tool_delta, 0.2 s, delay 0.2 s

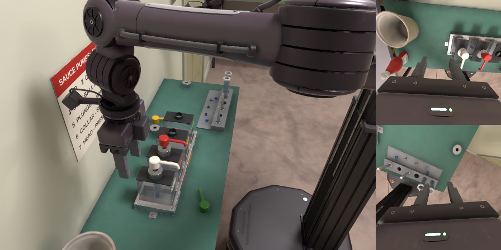R 84 480 1059, 0 100 0, -27 0 96, 42. L -117 440 422, 0 100 0, 22 0 98, 51. Base. Camera 1434, 0 63 77, 100 0 0

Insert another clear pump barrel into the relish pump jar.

R452473539500500444500 L500500500500500500500 B500500500
